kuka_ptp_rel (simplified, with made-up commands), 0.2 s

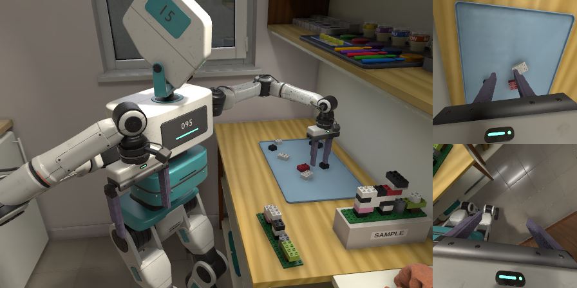R joints 106 73 -68 132 -60 113 -114, 278 -290 262, 0 0 -100, 0 -100 0, 128. L joints 73 87 -77 92 -91 86 -26, 383 542 73, 0 -1 -100, -52 -85 1, 50. Torso joints 335. Base. Camera 822 -655 775, -58 68 -45, 77 64 -2

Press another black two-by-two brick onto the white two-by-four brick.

R: PTP_REL {A1 -0.03, A2 0.00, A3 -0.02, A4 -0.04, A5 -0.04, A6 -0.01, A7 -0.05}
L: PTP_REL {A1 -1.38, A2 -0.02, A3 0.22, A4 -8.99, A5 0.76, A6 -1.37, A7 -8.08}
